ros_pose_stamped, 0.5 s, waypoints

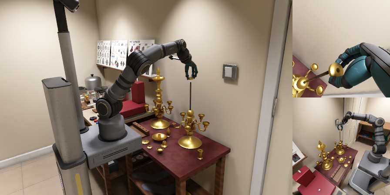R 573 -38 447, 0 0 -100, 100 1 0, 29, tips 13 17 104, 20 59 105, 6 59 105. Base. Camera -271 -860 704, 51 80 -31, 83 -55 -6
pose: {position: {x: 0.5732, y: -0.0380, z: 0.4465}, orientation: {x: -0.703, y: -0.711, z: 0.002, w: 0.001}}
gripper: {position: 0.0293}
thumb: {thumb_x: 0.0126, thumb_y: 0.0167, thumb_z: 0.1045}
index: {index_x: 0.0203, index_y: 0.0585, index_z: 0.1053}
middle: {middle_x: 0.0056, middle_y: 0.0589, middle_z: 0.1051}
base: {forward: 0.0000, left: 0.0000, turn_left: 0.000}

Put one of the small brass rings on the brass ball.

pose: {position: {x: 0.5758, y: -0.0360, z: 0.4331}, orientation: {x: -0.704, y: -0.710, z: 0.001, w: -0.002}}
gripper: {position: 0.0146}
thumb: {thumb_x: 0.0136, thumb_y: 0.0290, thumb_z: 0.1019}
index: {index_x: 0.0193, index_y: 0.0516, index_z: 0.1037}
middle: {middle_x: 0.0051, middle_y: 0.0533, middle_z: 0.1033}
